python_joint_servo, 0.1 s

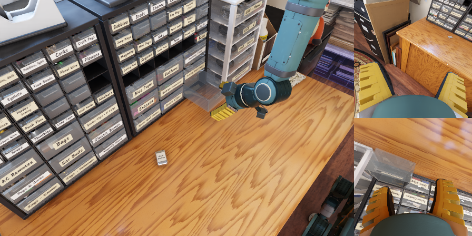R joints 82 31 19 129 31 -52 129, 224 -642 95, 4 -74 -67, 86 37 -35, 70. L joints -14 28 -16 131 105 42 21, 505 35 254, 44 -76 -48, -86 -52 3, 87. Torso joints 111. Camera 701 -328 658, -45 -48 -75, -70 71 -4
right.servo_j([1.424, 0.538, 0.330, 2.243, 0.546, -0.909, 2.253])
right.gripper.move(0.070)
left.servo_j([-0.241, 0.495, -0.281, 2.288, 1.836, 0.728, 0.368])
left.gripper.move(0.087)
torso.move(0.111)

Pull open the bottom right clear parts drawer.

right.servo_j([1.282, 0.519, 0.260, 2.168, 0.697, -0.781, 1.897])
right.gripper.move(0.069)
left.servo_j([-0.241, 0.495, -0.281, 2.287, 1.835, 0.728, 0.369])
